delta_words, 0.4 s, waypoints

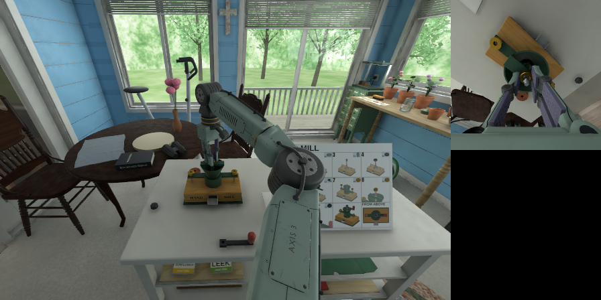R -51 371 582, 0 100 0, -75 0 -66, 21. Base. Camera 551, 0 50 87, 100 0 0

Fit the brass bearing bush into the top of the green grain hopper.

R down 1 tipaway 0 open 17
